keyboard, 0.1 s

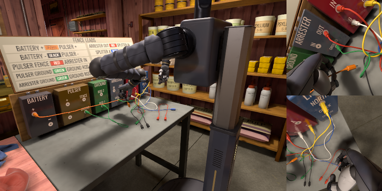R 112 278 1172, -33 48 -81, 4 87 50, 16, tips 17 25 106, 17 69 108, 7 43 74, -10 41 66, -22 39 59. L -136 373 1009, -24 94 -25, 73 0 -68, 0, tips 17 -39 105, 19 -50 107, 6 -45 63, -10 -43 56, -22 -42 51. Base. Camera 471, -1 31 95, 100 2 0

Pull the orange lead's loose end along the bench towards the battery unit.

L> r1 s7 i1
